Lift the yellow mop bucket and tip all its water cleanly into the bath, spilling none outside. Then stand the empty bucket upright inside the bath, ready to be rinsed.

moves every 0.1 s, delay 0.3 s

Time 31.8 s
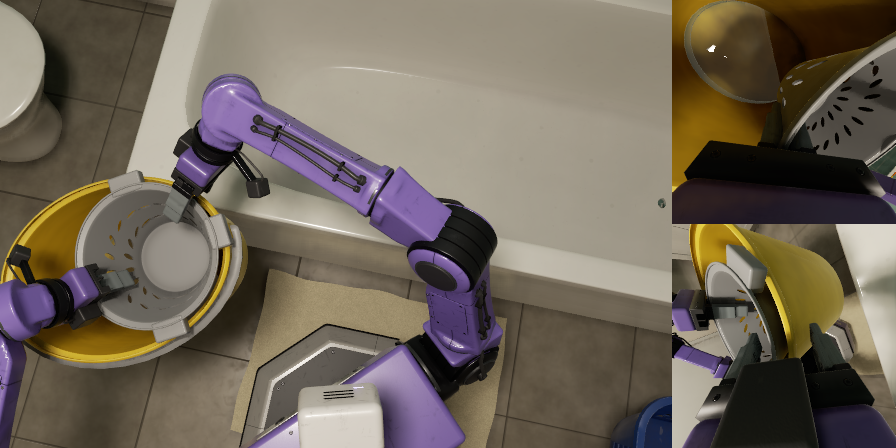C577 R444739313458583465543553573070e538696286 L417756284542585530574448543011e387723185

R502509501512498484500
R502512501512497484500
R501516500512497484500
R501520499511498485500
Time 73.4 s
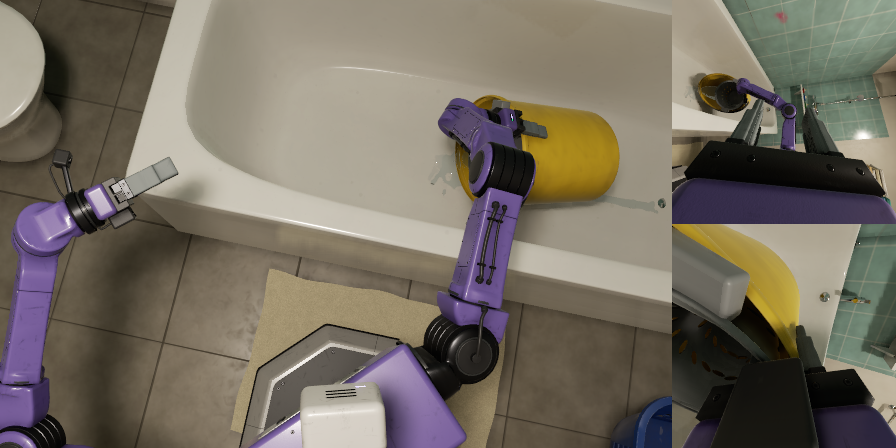C577 R619841376590543498542411518034e570750327 L439739328586506550522406473055e382759220

hold
hold
hold
hold
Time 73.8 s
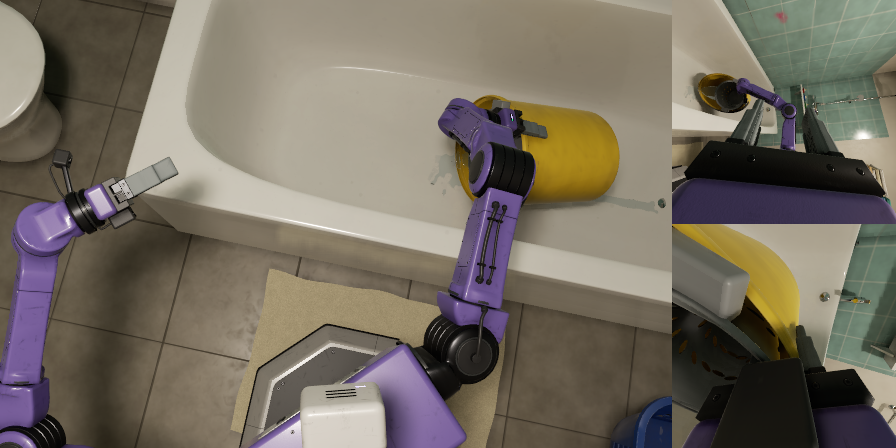C577 R619841376590543498542411518034e570750327 L439739328586506550522406473055e382759220

hold
hold
hold
hold
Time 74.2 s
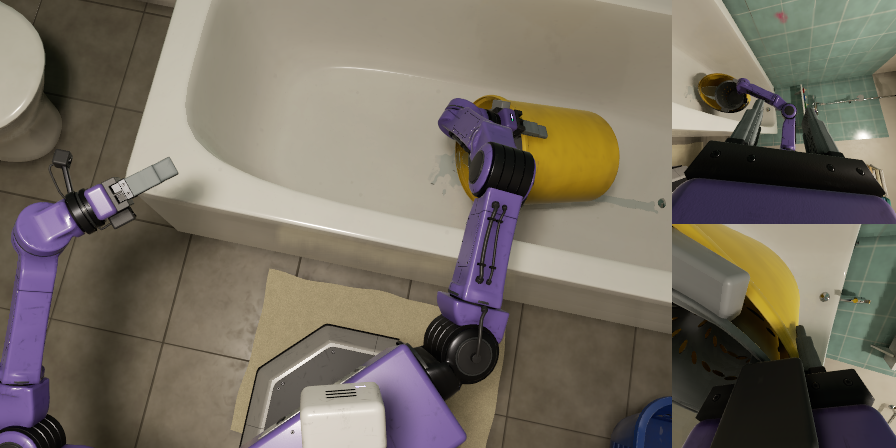C577 R619841376590543498542411518034e570750327 L439739328586506550522406473055e382759220

hold
hold
hold
hold
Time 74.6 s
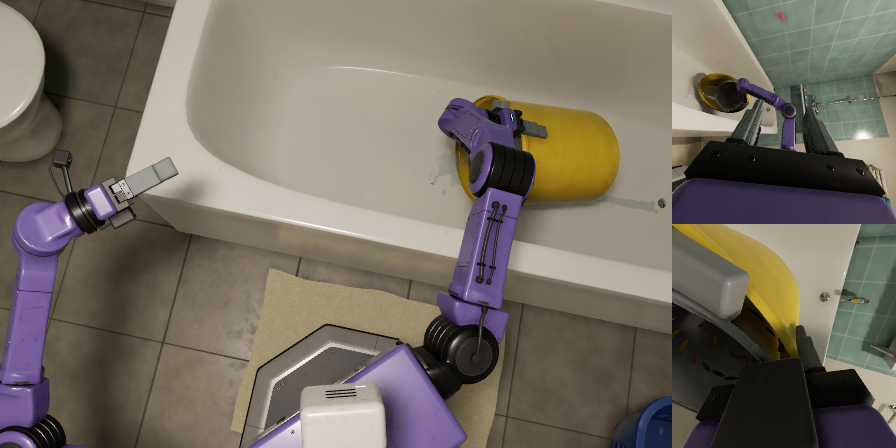C577 R619841376590543498542411518034e570750327 L439739328586506550522406473055e382759220

hold
hold
hold
hold
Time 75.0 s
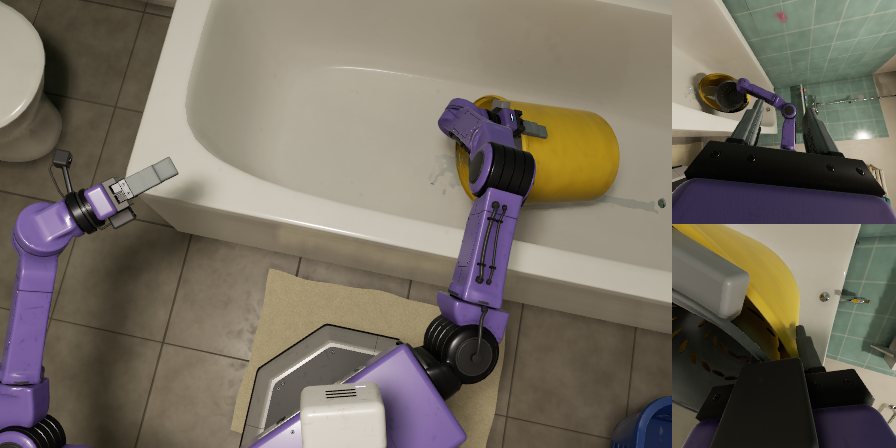C577 R619841376590543498542411518034e570750327 L439739328586506550522406473055e382759220

hold
hold
hold
hold
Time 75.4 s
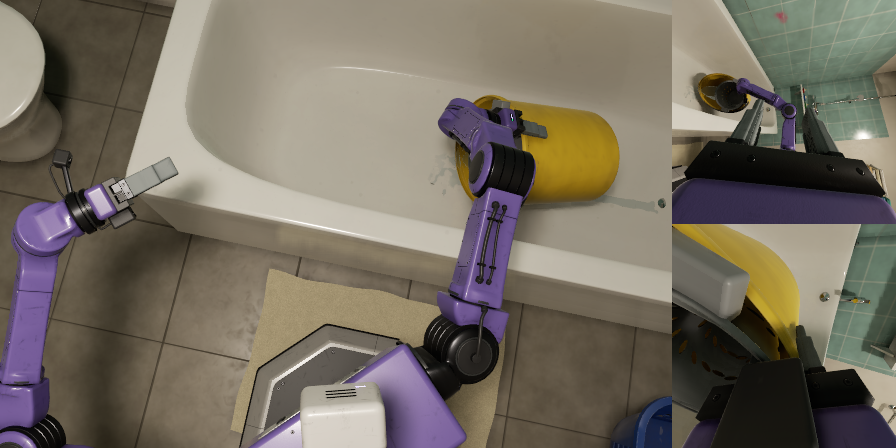C577 R619841376590543498542411518034e570750327 L439739328586506550522406473055e382759220

hold
hold
hold
hold
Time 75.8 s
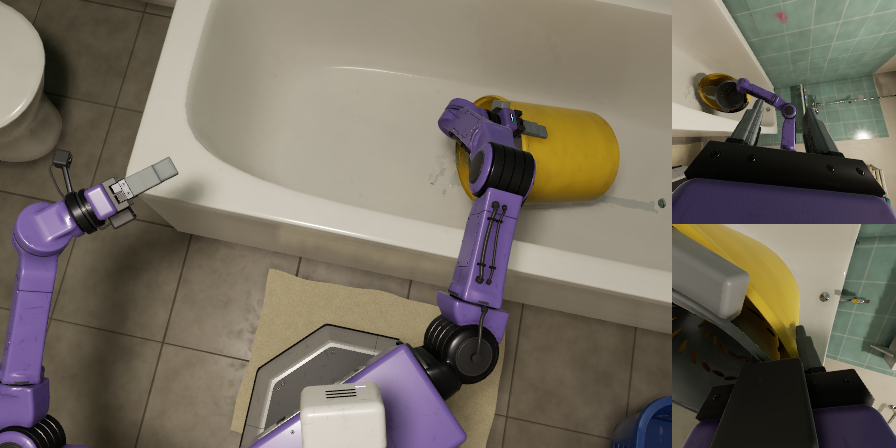C577 R619841376590543498542411518034e570750327 L439739328586506550522406473055e382759220

hold
hold
hold
hold
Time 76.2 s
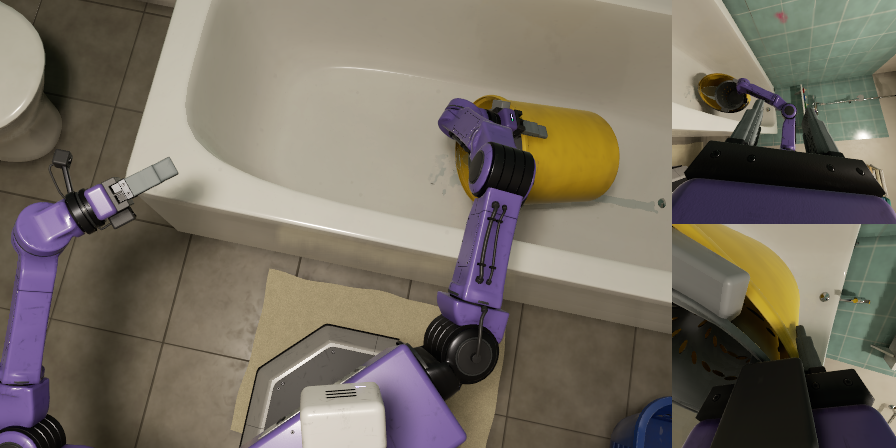C577 R619841376590543498542411518034e570750327 L439739328586506550522406473055e382759220

hold
R500495499501500496500
hold
hold
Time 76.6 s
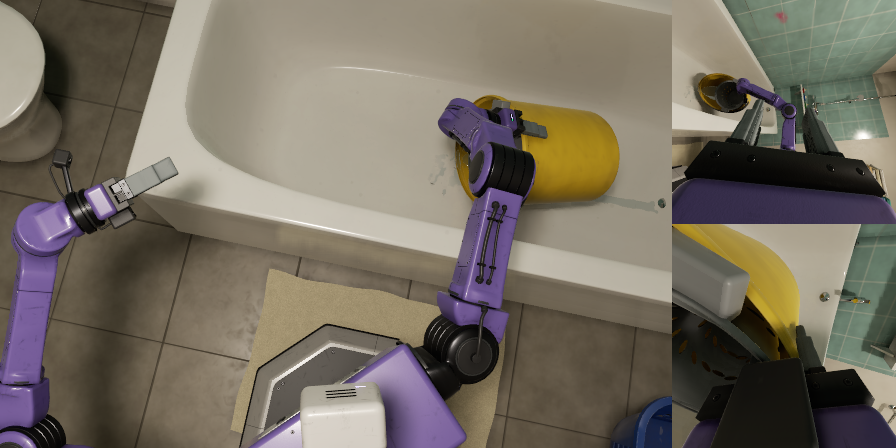C577 R619841376590543498542411518034e570750327 L439739328586506550522406473055e382759220

hold
hold
hold
hold
